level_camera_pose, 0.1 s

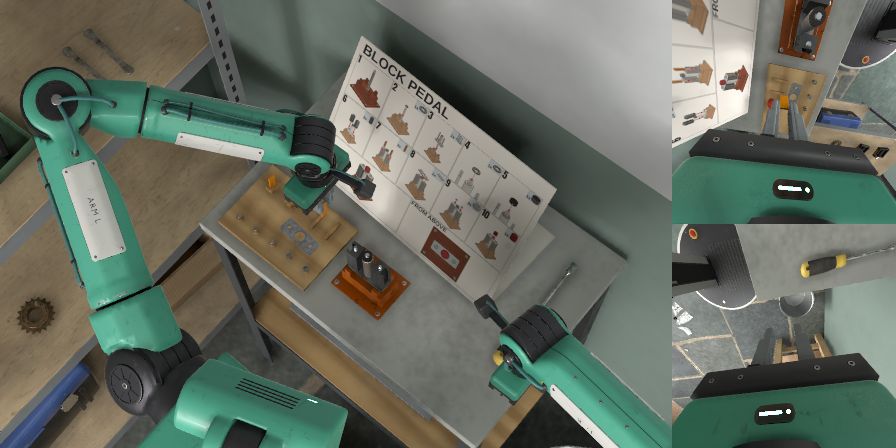R 163 1654 454, -1 100 0, 65 1 76, 29. L -139 1691 778, 0 100 1, -64 1 -76, 13. Base. Camera 1857, -6 91 40, 100 7 0
R541913364499600500565501576029 L465923444500600501436501424013 B500500500

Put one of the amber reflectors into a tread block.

R541913363 L471917438500600501436501424000
